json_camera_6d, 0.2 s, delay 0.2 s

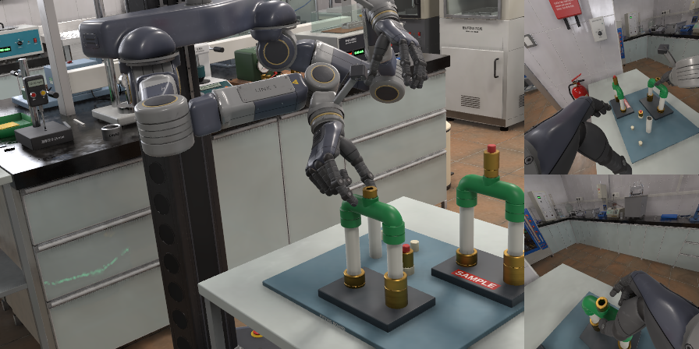R 166 30 1121, 58 80 -15, -62 32 -72, 29, tips 15 17 124, 15 77 125, 6 43 74, -10 40 66, -22 40 59. L 266 -198 1405, -20 98 1, -59 -13 80, 96, tips 15 12 123, 21 -106 124, 4 -106 125, -13 -107 122, -28 -104 102. Base. Camera 629, -10 -94 -33
{"right": {"position": [0.166, 0.030, 1.121], "rotation": [0.532, -0.507, -0.678, -0.618, 0.316, -0.720], "gripper": 0.029, "thumb": [0.015, 0.017, 0.124], "index": [0.015, 0.077, 0.125], "middle": [0.006, 0.043, 0.074], "ring": [-0.010, 0.040, 0.066], "little": [-0.022, 0.040, 0.059]}, "left": {"position": [0.266, -0.198, 1.405], "rotation": [-0.781, -0.152, -0.606, -0.593, -0.126, 0.795], "gripper": 0.096, "thumb": [0.015, 0.012, 0.123], "index": [0.021, -0.106, 0.124], "middle": [0.004, -0.106, 0.125], "ring": [-0.013, -0.107, 0.122], "little": [-0.028, -0.104, 0.102]}, "base": [0.000, 0.000, 0.000]}

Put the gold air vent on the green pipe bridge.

{"right": {"position": [0.146, -0.009, 1.155], "rotation": [0.649, -0.502, -0.571, -0.483, 0.308, -0.820], "gripper": 0.022, "thumb": [0.015, 0.019, 0.125], "index": [0.015, 0.075, 0.126], "middle": [0.006, 0.043, 0.074], "ring": [-0.010, 0.040, 0.066], "little": [-0.021, 0.039, 0.060]}, "left": {"position": [0.265, -0.198, 1.405], "rotation": [-0.781, -0.152, -0.605, -0.592, -0.125, 0.796], "gripper": 0.096, "thumb": [0.015, 0.012, 0.123], "index": [0.021, -0.106, 0.124], "middle": [0.004, -0.106, 0.125], "ring": [-0.013, -0.107, 0.122], "little": [-0.028, -0.104, 0.102]}, "base": [0.000, 0.000, 0.000]}
